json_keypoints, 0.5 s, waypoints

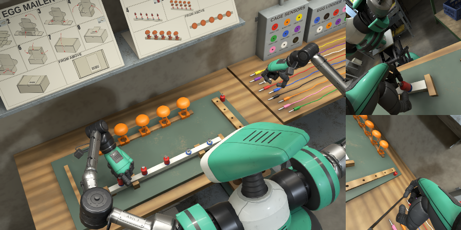R 531 -397 183, 1 1 -100, 90 43 1, 10, tips 17 30 106, 18 65 108, 6 44 74, -10 40 66, -21 39 60. L 503 298 69, 0 0 -100, 95 30 0, 16, tips 17 -25 107, 17 -68 108, 7 -44 73, -10 -39 64, -22 -40 56. Base. Camera -423 447 1306, 65 -27 -71, -46 -88 -9
{"right": {"points": [530.4, -398.3, 302.9, 517.8, -403.1, 182.8, 544.5, -390.5, 183.1], "thumb": [17.2, 29.6, 106.0], "index": [17.7, 64.6, 107.5], "middle": [6.5, 43.6, 73.7], "ring": [-9.7, 40.3, 66.0], "little": [-20.9, 38.8, 59.8]}, "left": {"points": [502.7, 298.0, 189.3, 520.2, 303.8, 69.4, 486.0, 293.1, 69.3], "thumb": [17.0, -25.1, 106.7], "index": [17.0, -68.3, 108.1], "middle": [6.6, -43.6, 73.3], "ring": [-9.8, -39.2, 63.7], "little": [-21.8, -39.9, 56.3]}, "base": [0.0, 0.0, 0.000]}

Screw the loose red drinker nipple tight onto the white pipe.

{"right": {"points": [530.3, -397.8, 303.0, 517.6, -402.7, 182.9, 544.4, -390.0, 183.2], "thumb": [17.2, 29.5, 106.1], "index": [18.2, 63.8, 107.5], "middle": [6.5, 43.7, 73.5], "ring": [-9.7, 40.2, 65.2], "little": [-20.7, 38.7, 59.8]}, "left": {"points": [504.6, 302.0, 189.7, 507.8, 321.0, 69.9, 502.0, 285.1, 69.6], "thumb": [17.2, -24.3, 106.7], "index": [16.9, -68.2, 108.2], "middle": [6.6, -44.0, 74.0], "ring": [-9.8, -40.2, 65.7], "little": [-20.9, -38.8, 59.7]}, "base": [0.0, 0.1, 0.000]}
